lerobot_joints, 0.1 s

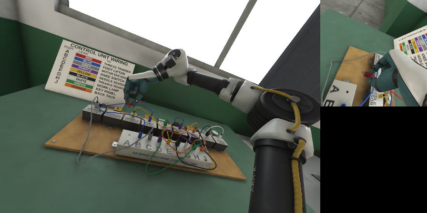R joints 17 129 86 -16 62 137, 548 -326 186, -9 19 -98, 84 55 3, 2, tips 15 35 124, 16 58 126, 7 45 64, -10 43 57, -22 42 51. Torso joints 54. Base. Head -52 10. Camera 267 -78 372, 48 -78 -41, -72 -61 33
{"j1.pos": 17.1, "j2.pos": 128.9, "j3.pos": 85.8, "j4.pos": -16.0, "j5.pos": 61.8, "j6.pos": 137.1, "grip.pos": 2, "thumb_x.pos": 15.2, "thumb_y.pos": 34.8, "thumb_z.pos": 124.5, "index_x.pos": 15.7, "index_y.pos": 58.2, "index_z.pos": 125.9, "middle_x.pos": 6.6, "middle_y.pos": 44.9, "middle_z.pos": 63.8, "ring_x.pos": -9.7, "ring_y.pos": 43.0, "ring_z.pos": 57.0, "little_x.pos": -22.0, "little_y.pos": 42.0, "little_z.pos": 51.0, "t1.pos": 53.8, "forward.pos": 0.0, "left.pos": 0.0, "turn_left.pos": 0.0, "pan.pos": -52.4, "tilt.pos": 9.7}

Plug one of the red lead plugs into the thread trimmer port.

{"j1.pos": 18.5, "j2.pos": 128.7, "j3.pos": 88.6, "j4.pos": -16.5, "j5.pos": 60.4, "j6.pos": 138.1, "grip.pos": 0, "thumb_x.pos": 16.2, "thumb_y.pos": 43.1, "thumb_z.pos": 122.2, "index_x.pos": 16.8, "index_y.pos": 49.8, "index_z.pos": 123.4, "middle_x.pos": 6.5, "middle_y.pos": 45.0, "middle_z.pos": 64.0, "ring_x.pos": -9.8, "ring_y.pos": 42.8, "ring_z.pos": 56.4, "little_x.pos": -21.5, "little_y.pos": 41.6, "little_z.pos": 51.3, "t1.pos": 53.8, "forward.pos": 0.0, "left.pos": -0.1, "turn_left.pos": 0.0, "pan.pos": -52.3, "tilt.pos": 9.7}
